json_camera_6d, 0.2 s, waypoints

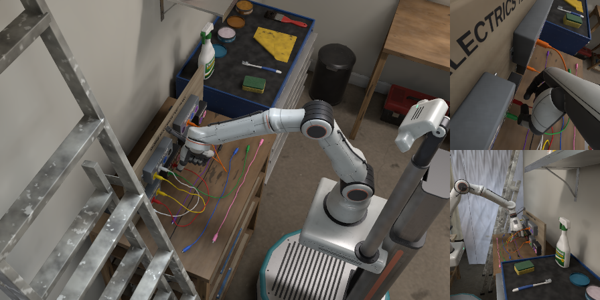R -170 64 2028, -44 68 58, 37 -45 81, 3, tips 23 50 154, 26 86 157, 9 63 93, -14 60 82, -31 58 74. Base. Camera 1737, 5 -61 -79
{"arm": {"position": [-0.170, 0.064, 2.028], "rotation": [-0.818, -0.572, 0.053, 0.369, -0.454, 0.811], "gripper": 0.003, "thumb": [0.023, 0.050, 0.154], "index": [0.026, 0.086, 0.157], "middle": [0.009, 0.063, 0.093], "ring": [-0.014, 0.060, 0.082], "little": [-0.031, 0.058, 0.074]}, "base": [0.000, 0.000, 0.000]}

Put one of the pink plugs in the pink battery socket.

{"arm": {"position": [-0.139, 0.073, 2.014], "rotation": [-0.835, -0.548, 0.036, 0.346, -0.475, 0.809], "gripper": 0.007, "thumb": [0.024, 0.047, 0.154], "index": [0.025, 0.087, 0.157], "middle": [0.009, 0.063, 0.101], "ring": [-0.014, 0.058, 0.090], "little": [-0.030, 0.057, 0.081]}, "base": [0.000, 0.000, 0.000]}
